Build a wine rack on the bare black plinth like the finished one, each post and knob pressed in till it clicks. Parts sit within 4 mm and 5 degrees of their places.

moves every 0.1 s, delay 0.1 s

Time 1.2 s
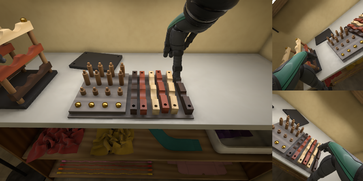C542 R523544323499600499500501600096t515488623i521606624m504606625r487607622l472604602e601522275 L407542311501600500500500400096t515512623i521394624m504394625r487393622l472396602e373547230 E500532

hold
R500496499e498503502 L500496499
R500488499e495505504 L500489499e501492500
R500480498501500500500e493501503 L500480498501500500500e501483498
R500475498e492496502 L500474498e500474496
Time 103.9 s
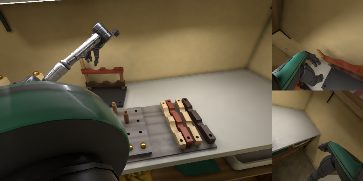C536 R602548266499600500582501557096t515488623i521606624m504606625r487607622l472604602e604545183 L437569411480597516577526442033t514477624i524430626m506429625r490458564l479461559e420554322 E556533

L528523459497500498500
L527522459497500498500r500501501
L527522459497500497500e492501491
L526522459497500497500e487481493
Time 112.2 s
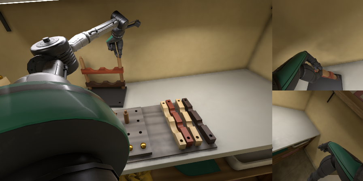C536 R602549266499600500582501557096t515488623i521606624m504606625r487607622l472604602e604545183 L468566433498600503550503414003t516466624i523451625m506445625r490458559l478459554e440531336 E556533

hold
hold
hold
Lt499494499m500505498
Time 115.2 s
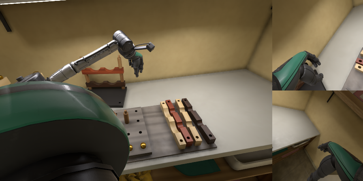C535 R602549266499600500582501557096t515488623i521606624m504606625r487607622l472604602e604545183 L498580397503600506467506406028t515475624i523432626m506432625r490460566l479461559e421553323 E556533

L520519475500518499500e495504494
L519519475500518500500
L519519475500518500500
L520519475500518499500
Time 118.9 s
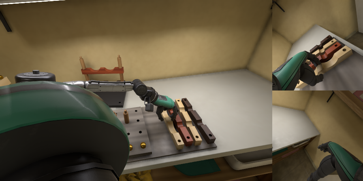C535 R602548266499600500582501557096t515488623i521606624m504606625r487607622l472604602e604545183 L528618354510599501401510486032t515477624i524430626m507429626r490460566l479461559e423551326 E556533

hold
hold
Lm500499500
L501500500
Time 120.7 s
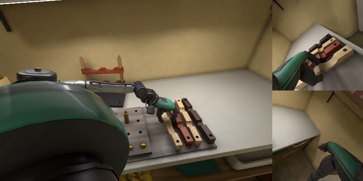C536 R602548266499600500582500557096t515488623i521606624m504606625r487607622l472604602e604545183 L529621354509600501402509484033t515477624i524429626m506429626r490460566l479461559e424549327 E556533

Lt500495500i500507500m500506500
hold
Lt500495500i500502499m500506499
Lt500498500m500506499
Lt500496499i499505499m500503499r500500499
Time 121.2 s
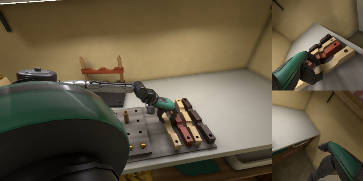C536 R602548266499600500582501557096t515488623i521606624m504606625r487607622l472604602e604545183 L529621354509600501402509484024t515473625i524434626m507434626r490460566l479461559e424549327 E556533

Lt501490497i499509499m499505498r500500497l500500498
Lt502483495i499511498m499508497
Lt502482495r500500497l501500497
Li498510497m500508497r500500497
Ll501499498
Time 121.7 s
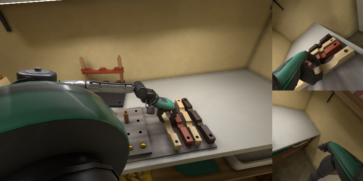C536 R602548266499600500582501557096t515488623i521606624m504606625r487607622l472604602e604545183 L529621354509600501402509484021t515472624i524436626m506436625r490460563l479461557e424549327 E556533

L500499500r500500497l500500498
L500497500l500500498
L500492500r499500497l500500498
L500485500
L499479501r500499497l500499498
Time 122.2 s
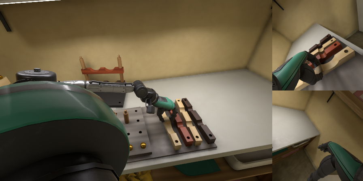C536 R602548266499600500582501557096t515488623i521606624m504606625r487607622l472604602e604545183 L529619354509600501402509484021t515472624i524436626m506436625r490460560l479460554e423550326 E556533

L498473502500499501500
L493470508500498504500
L485468519499495509500
L478466527497493512500r499499499l500499499
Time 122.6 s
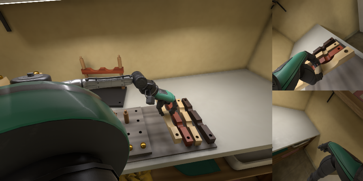C536 R602548266499600500582501557096t515488623i521606624m504606625r487607622l472604602e604545183 L527609355507600501402507483021t515472624i524436626m506436625r490459557l479459552e421552324 E556533

L475465531497491511500
L475465532499490507500
L474465532500489504500
L473465533500488502500
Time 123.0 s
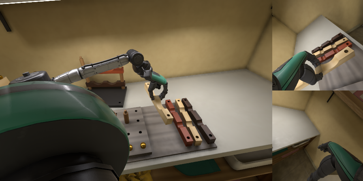C536 R602548266499600500582501557096t515488623i521606624m504606625r487607622l472604602e604545183 L516594367493600498405493471021t515472624i524436626m506436625r490458556l478458551e422551325 E556533

L473464533500487500500
L473465533500487500500
L473465533500488501500
L474464533500488501500
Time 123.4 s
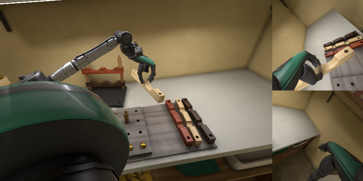C536 R602548266499600500582501557096t515488623i521606624m504606625r487607622l472604602e604545183 L504579381493600495412492453021t515472624i524436626m506436625r490458556l478458551e422552325 E556533

L474464532501488501500
L473465531501487500500
L472467531500486500500
L470477532500485501500t501482494m500507497r500499500
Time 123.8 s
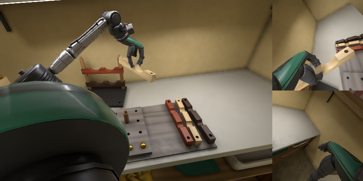C536 R602548266499600500582501557096t515488623i521606624m504606625r487607622l472604602e604545183 L491562397494600494424492436021t515472624i524436626m506436625r490458556l478458551e426546328 E556533

L466493534501484501500
L463502533501482501500
L463501531500482500500
L463496528501482500500
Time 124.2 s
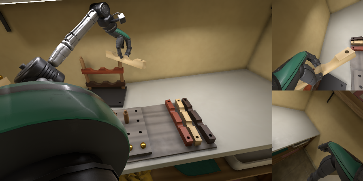C536 R602548266499600500582501557096t515488623i521606624m504606625r487607622l472604602e604545183 L478559409495600492440491421021t514472624i524436626m507436625r490458556l478458551e427544329 E556533

L463495525501481501500
L463495523501481501500
L464495522501481501500
L464494521501482501500
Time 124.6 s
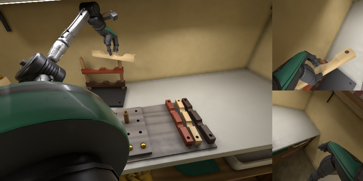C536 R602548266499600500582501557096t515488623i521606624m504606625r487607622l472604602e604545183 L461557420498600491464491407021t514472624i524436626m507436625r490457556l478458551e428541330 E556533

L463492521502482500500
L466492520506485500500
L470494518512491500500
L477498514513495500500e489513494
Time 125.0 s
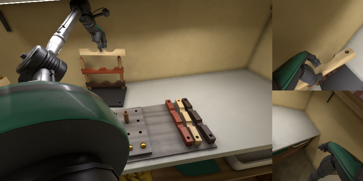C536 R602548266499600500582501557096t515488623i521606624m504606625r487607622l472604602e604545183 L446554429500600494489494401021t514472624i524436626m507436625r490457556l478458551e430537332 E556533

L485502509510497500500
L491503505506498500500
hold
Lt503483496i499510497m499507498
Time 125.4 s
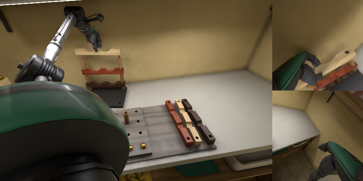C535 R603549266499600500582501557096t515488623i521606624m504606625r487607622l472604602e604545183 L438556435501600509494509401021t514472624i524436626m507436625r490457556l478458551e427543330 E556533

hold
hold
hold
hold
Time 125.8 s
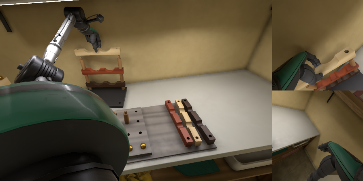C535 R602549266499600500582501557096t515488623i521606624m504606625r487607622l472604602e604545183 L438556435501600509494509401021t515472624i524436626m506436626r490457556l478458551e427543329 E556533

L499499499
hold
hold
hold
L502502500500499500500
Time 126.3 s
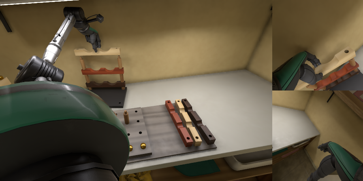C535 R602549266499600500582501557096t515488623i521606624m504606625r487607622l472604602e604545183 L438556434501600509494509401021t515472624i524436626m506436626r490457556l478458551e427543329 E556533

L504504500499498499500
L504505500
L502505500
L500505500
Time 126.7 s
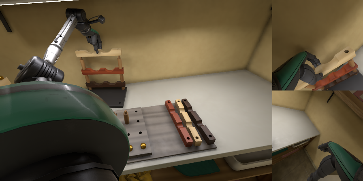C535 R602549266499600500582501557096t515488623i521606624m504606625r487607622l472604602e604545183 L440558435501600508496508400021t515472624i524436626m506436626r490457556l478458551e427543329 E556533

L499505500
L500506499
L500507499
L500507500
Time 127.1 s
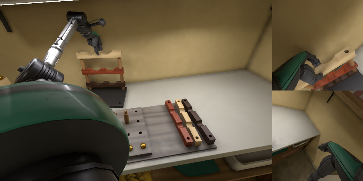C535 R602549266499600500582501557096t515488623i521606624m504606625r487607622l472604602e604545183 L440561435501600508496508400021t515472624i524436626m506436626r490457556l478458551e426545329 E556533

L500506500
hold
L500501499
hold
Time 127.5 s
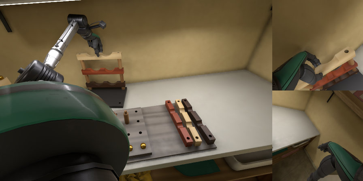C535 R602549266499600500582500557096t515488623i521606624m504606625r487607622l472604602e604545183 L440563435501600508496508400021t515472624i524436626m506436626r490457556l478458551e426546329 E556533

hold
Lt502487496i499508497m500505498
L500499500t501495499i500503499m500502499
L500490500t500501500i500499500m500499500
L502480498t500501500i500498500m500498500
L514480486500504501500t500501500i500498500m500498500
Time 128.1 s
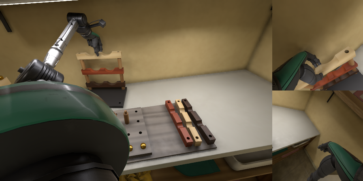C535 R602549266499600500582501557096t515488623i521606624m504606625r487607622l472604602e604545183 L440560434501600508496508400024t515474625i524435626m506435626r490457556l478458551e426545329 E556533

L527488474499508501500t500502500i500496500m500497500r500500501l500500501e492509494
L534496467499509500500t500508500i500492500m500492500r500501502l500502504
L536503465498510501500t500507500i499492500r500502506l500501503
L534513468498510500500r500501504l501502505
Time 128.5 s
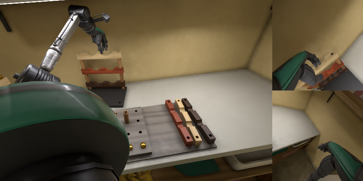C535 R602548266499600500582501557096t515488623i521606624m504606625r487607622l472604602e604545183 L451555423501600507485507401034t515478625i524429625m506429626r490458558l478460553e423548327 E556533

L530526472498509500500l500500503
L524534478499507500500r500500502l500500503
L518535483499505500500r500500502l500500502e491516486
L512529488499503499500r500500502
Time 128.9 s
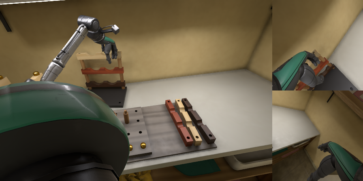C535 R602549266499600500582501557096t515488623i521606624m504606625r487607622l472604602e604545183 L464567412501600506473506404041t515481625i523426625m506426626r490459562l478460557e420557321 E556533

L508520492499502499500r500500502l501500501
L504510496499502500500r500500502l501500501
hold
L500500500500500500500r500500501
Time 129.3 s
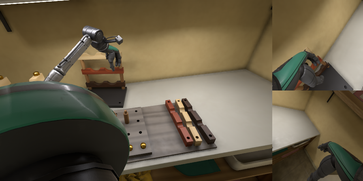C535 R602549266499600500582501557096t515488623i521606624m504606625r487607622l472604602e604545183 L467574410501600505470505405041t515481625i523426625m506426626r490459565l479460559e418561318 E556533

Lr500501501l500501501
hold
R500497500 L500500500
R500494500e498501504 Le498495498
R499490499e497500506 Le497491497
R499486499e496495504 Le497489496
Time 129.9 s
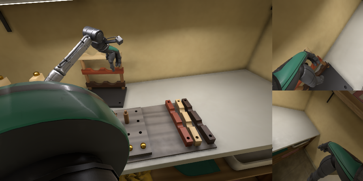C535 R603548266499600500582501557096t515488623i521606624m504606625r487607622l472604602e603546185 L467576410501600505471505405041t515481625i523426625m506426626r490460566l479461560e418560318 E556533

R499485500e496492504 Le497489496
R500483500e495489503 L500500500e496486495
R500483500e495488502 Le496485495
R500480500e495486502 Le497483495
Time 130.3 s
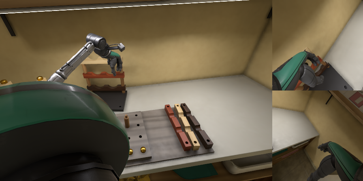C535 R604548267499600500582500557096t515488623i521606624m504606625r487607622l472604602e604549187 L469582411501600505471505405041t515481625i523426625m506426626r490460566l479461560e418562318 E556533

R500481500e495486502 Le497484495
R500482500e496487502 Le497484496
R500484500e496489503 L500500500e498485497
R500486500e496491503 Le498488497
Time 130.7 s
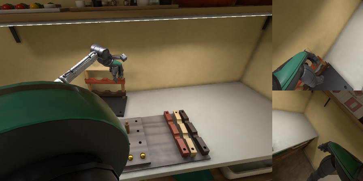C534 R606549268499600500582500557096t515488623i521606624m504606625r487607622l472604602e604553190 L471592412501600505470505405041t515481625i523426625m506426626r490460566l479461560e419565317 E556533

R501488500e497492503 Le499489498
R501492500e498494502 Le499493498
R500494500e499496501 L500499500
hold
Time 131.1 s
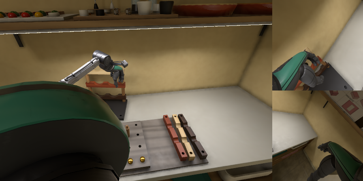C534 R607550269499600500582501557096t515488623i521606624m504606625r487607622l472604602e603555192 L472598413501600505470505405041t515481625i523426625m506426626r490460566l479461560e420566317 E556533

R500499500
hold
hold
R500499500 L500499498
L502502493500504500500t500504500i500495500m500495500
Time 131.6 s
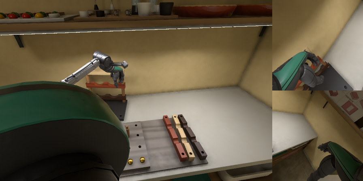C534 R607550269499600500583500557096t515488623i521606624m504606625r487607622l472604602e603555192 L472598413501600505470505405041t515481625i523426625m506426626r490460566l479461560e420566317 E556533

L504505486500508500500
L508507478500513500500
L510510472500516500500
L511512468500518501500
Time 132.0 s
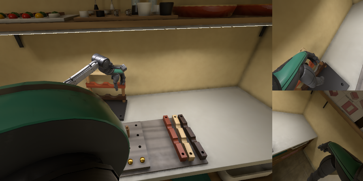C534 R607550269499600500583500557096t515488623i521606624m504606625r487607622l472604602e603555192 L474600407502600505460505409049t514485625i523421625m506421626r490460566l479461560e418569313 E556533

L511513467499519501500e492507483
L511513467499519500500e492504484
L511513468499518500500
L512513468499518500500
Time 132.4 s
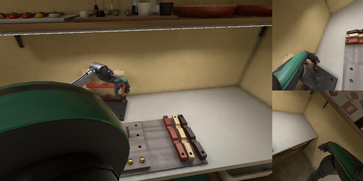C534 R607550269499600500582500557096t515488623i521606624m504606625r487607622l472604602e603555192 L479606393502600504436505423049t514485625i523421625m506421626r490460566l479461560e415573305 E556533

L512513468499519500500
L512513467499519500500
L512513467499519501500
L512513468499519501500
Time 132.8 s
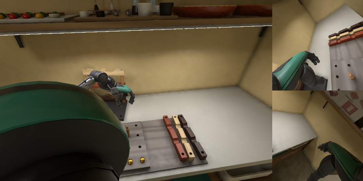C534 R607550269499600500583500557096t515488623i521606624m504606625r487607622l472604602e603555192 L485612379503600503417504444049t514485625i523421625m506421626r490460566l479461560e413576299 E556533

L512513468499519500500
L512513467499519500500
L512513467499519500500e496499494
L512515466499519500500
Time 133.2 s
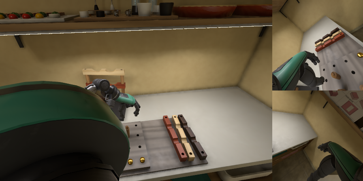C534 R607550269499600500583500556096t515488623i521606624m504606625r487607622l472604602e603555192 L491619363503600502403503474049t514485625i523421625m506421626r490460566l479461560e411576295 E556533

L512516466500518501500
L513517465500518501500
L513518464499519500500
L514520463499519500500
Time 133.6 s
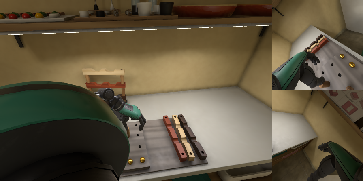C534 R607550269499600500583500556096t515488623i521606624m504606625r487607622l472604602e603555192 L496625349502600501400502498049t514485625i523421625m506421626r490460566l479461560e411576293 E556533

L514522464499518500500
L513520465499517500500
L511518468500516500500
L508516477500512500500
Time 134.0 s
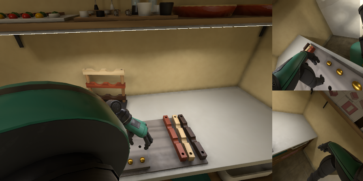C534 R607550269499600500583500556096t515488623i521606624m504606625r487607622l472604602e603555192 L502634333502600500403502526049t514485625i523421625m506421626r490460566l479461560e411577294 E556533

L505513486499507500500
L503507494
L501502499
hold
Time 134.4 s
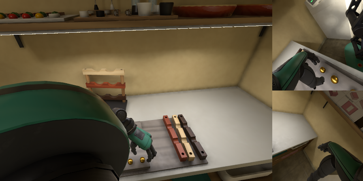C534 R607550269499600500583500557096t515488623i521606624m504606625r487607622l472604602e603555192 L504640326502600499407502538049t514485625i523421625m506421626r490460566l479461560e412577296 E556533

hold
L501508499t501496500i500503500m500504500
L502515498t501490500i500508500m500509500
L501514499500500499500t500489500i500512500m500511500
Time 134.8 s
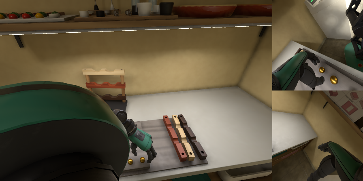C534 R607550269499600500583500557096t515488623i521606624m504606625r487607622l472604602e603555192 L505643326502600499407502538042t515481625i523424625m506425626r490460566l479461560e413578296 E556533

L500511500t500495499i500502500m500502499
Lt499500500i500501500m500502500
L500502500t500501500i500501500m500501500
Lt501494499i500506499m500506499r500500499l500499499
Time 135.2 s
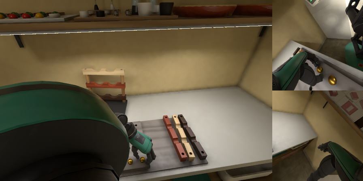C534 R607550269499600500583500557096t515488623i521606624m504606625r487607622l472604602e603555192 L505646326502600499407502538032t515476624i524428626m506430626r490460566l479461560e413579295 E556533

Lt501487497i499508498m500508497r500500497l501500497
Lt501487497i499507499l501499497
L500500500t501488497i500506499m500505498r500500497e499497502
Lt501490498i500505499m499504499r500500497l501500497
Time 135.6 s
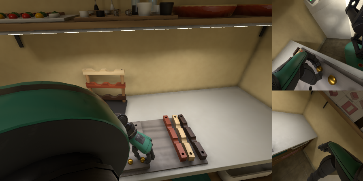C534 R607550269499600500583500557096t515488623i521606624m504606625r487607622l472604602e603555192 L505646326502600499407502538017t516468622i523435625m506437623r490460563l479461557e414579295 E556533

L500499500l500500498
Lt501489497i499507498m500505499r500500497l500500498
Lt501489497i499508498m500506499r500499497l500500498
L500498500t501488497l500499498
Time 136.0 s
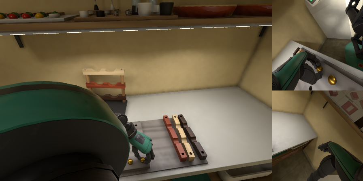C534 R607550269499600500583500557096t515488623i521606624m504606625r487607622l472604602e603555192 L505646326502600499407503538015t516467623i524436625m506438624r490460560l479460554e413579296 E556533

L500494500r500499498l500499498
L500489499t501487496i499508498m500506498r500499498l500499498
L500484500t501486496
L498480502500498500500
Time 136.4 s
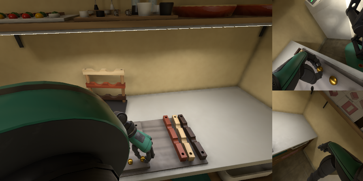C534 R607550269499600500583500556096t515488623i521606624m504606625r487607622l472604602e603555192 L505642325502600499407503538015t516467623i524437625m506439624r490459557l478459552e413578296 E556533

L492479510500493500500i498509498r499499499l500499499
L485479518500488500500
L480478524501484500500e496506477
L478478527501482500500e498510474
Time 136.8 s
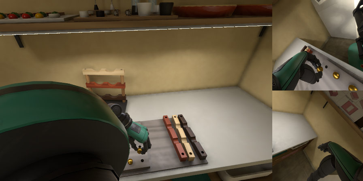C534 R607550269499600500583500557096t515488623i521606624m504606625r487607622l472604602e603555192 L499632333503600500402503522015t515467624i523437625m506439624r490458556l478458551e410577289 E556533

L478478527501482499500e501510479
L479478527502482500500e504513481
L479479526502482500500e505511486
L480480525501482500500
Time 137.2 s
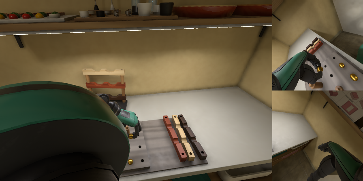C534 R607550269499600500583500557096t515488623i521606624m504606625r487607622l472604602e603555192 L491624343504600503400504498015t515467624i523437625m506439624r490458556l478458551e411581282 E556533

L480483525501481500500
L481483525502481500500
L482484524502482500500
L482486523501482499500
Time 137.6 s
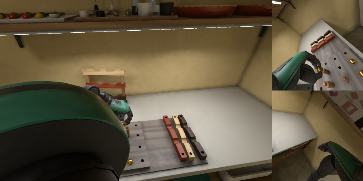C534 R608550269499600500583500556096t515488623i521606624m504606625r487607622l472604602e603555192 L482616355503600505405505470015t515467624i523437625m506439624r490458556l478458551e411583279 E556533

L482487522502482499500
L483487522502482500500
L483487522501482500500
L483487522501482499500
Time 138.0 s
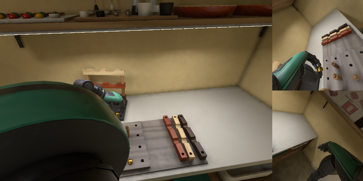C534 R607550269499600500583500557096t515488623i521606624m504606625r487607622l472604602e603555192 L473610366502600507419506442015t515467624i523437625m506439624r490458556l478458551e412584279 E556533

L483488522502482499500
L483488522502482500500
L483487522502482500500
L483487522502482500500
